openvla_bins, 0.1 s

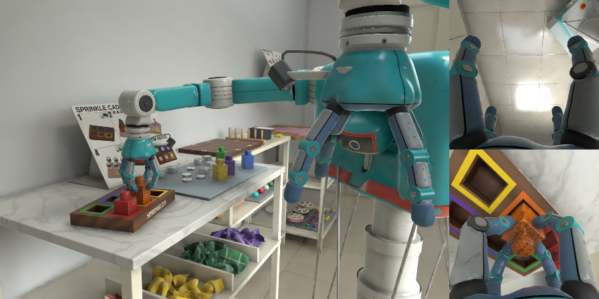R -221 94 896, -1 98 19, -26 18 -95, 36, tips 0 -25 121, 24 0 121, 0 24 121, -25 0 121. L 134 35 335, -1 98 18, -27 -18 95, 126, tips 0 73 123, 73 0 123, 0 -73 123, -73 0 123. Base. Camera 335, 1 -98 -18

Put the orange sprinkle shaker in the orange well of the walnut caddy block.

128 133 129 128 128 128 42 128 128 128 128 128 128 128 128 128 128 128 128 128 128 128 128 128 128 255 128 128 128 128 128 128 128 128 128 128 128 128 128 128 128
